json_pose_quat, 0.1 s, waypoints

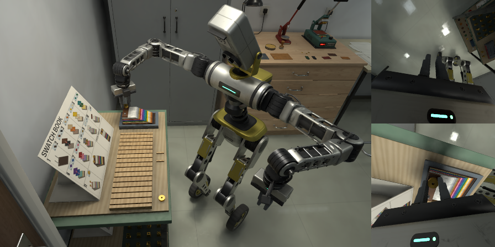R 386 -429 107, 0 -1 -100, -98 22 0, 25. L 419 400 178, 0 0 -100, 1 -100 0, 14. Base. Camera 958 520 915, -56 -51 -65, -70 71 5
{"right": {"position": [0.386, -0.429, 0.107], "rotation": [0.002, 0.624, -0.781, 0.002], "gripper": 0.025}, "left": {"position": [0.419, 0.400, 0.178], "rotation": [0.000, 1.000, 0.003, -0.001], "gripper": 0.014}, "base": [0.000, 0.000, 0.000]}

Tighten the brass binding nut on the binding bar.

{"right": {"position": [0.385, -0.429, 0.107], "rotation": [0.003, 0.188, -0.982, 0.001], "gripper": 0.015}, "left": {"position": [0.419, 0.400, 0.179], "rotation": [0.001, 1.000, -0.001, -0.001]}}
